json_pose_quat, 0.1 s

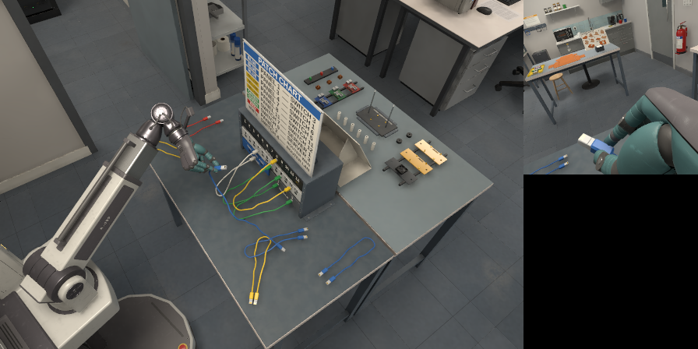R 594 -132 434, 51 -60 -62, -77 -64 -1, 0, tips 19 41 122, 15 64 122, 7 32 70, -8 28 64, -17 31 56. Base. Camera 138 -742 1400, 44 40 -80, 67 -74 0
{"arm": {"position": [0.594, -0.132, 0.434], "rotation": [0.180, 0.814, -0.384, 0.396], "gripper": 0.000, "thumb": [0.019, 0.041, 0.122], "index": [0.015, 0.064, 0.122], "middle": [0.007, 0.032, 0.070], "ring": [-0.008, 0.028, 0.064], "little": [-0.017, 0.031, 0.056]}, "base": [0.000, 0.000, 0.000]}

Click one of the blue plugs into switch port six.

{"arm": {"position": [0.595, -0.130, 0.487], "rotation": [0.189, 0.807, -0.362, 0.427], "thumb": [0.020, 0.068, 0.107], "index": [0.021, 0.034, 0.112], "ring": [-0.008, 0.028, 0.063], "little": [-0.016, 0.031, 0.057]}}
